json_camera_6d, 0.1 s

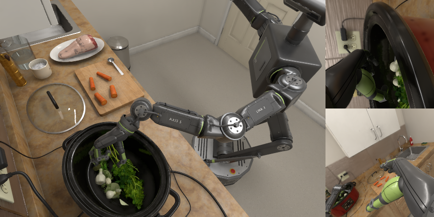R 281 -502 779, -50 85 -17, -87 -50 4, 96, tips 15 -12 123, 21 106 124, 4 106 125, -13 107 122, -28 104 102. L -182 186 641, -6 99 14, 100 5 4, 39, tips 15 -10 115, 15 -84 116, 6 -43 74, -10 -40 65, -22 -39 59. Camera 1705, 7 -60 -79
{"right": {"position": [0.281, -0.502, 0.779], "rotation": [0.051, -0.169, -0.984, -0.867, -0.497, 0.040], "gripper": 0.096, "thumb": [0.015, -0.012, 0.123], "index": [0.021, 0.106, 0.124], "middle": [0.004, 0.106, 0.125], "ring": [-0.013, 0.107, 0.122], "little": [-0.028, 0.104, 0.102]}, "left": {"position": [-0.182, 0.186, 0.641], "rotation": [-0.029, -0.147, 0.989, 0.998, 0.052, 0.037], "gripper": 0.039, "thumb": [0.015, -0.010, 0.115], "index": [0.015, -0.084, 0.116], "middle": [0.006, -0.043, 0.074], "ring": [-0.010, -0.040, 0.065], "little": [-0.022, -0.039, 0.059]}}

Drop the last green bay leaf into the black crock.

{"right": {"position": [0.281, -0.502, 0.779], "rotation": [0.052, -0.169, -0.984, -0.866, -0.498, 0.040], "gripper": 0.096, "thumb": [0.015, -0.012, 0.123], "index": [0.021, 0.106, 0.124], "middle": [0.004, 0.106, 0.125], "ring": [-0.013, 0.107, 0.122], "little": [-0.028, 0.104, 0.102]}, "left": {"position": [-0.182, 0.185, 0.639], "rotation": [-0.029, -0.147, 0.989, 0.998, 0.052, 0.037], "gripper": 0.039, "thumb": [0.015, -0.010, 0.115], "index": [0.015, -0.084, 0.116], "middle": [0.006, -0.044, 0.074], "ring": [-0.010, -0.040, 0.066], "little": [-0.021, -0.039, 0.059]}}
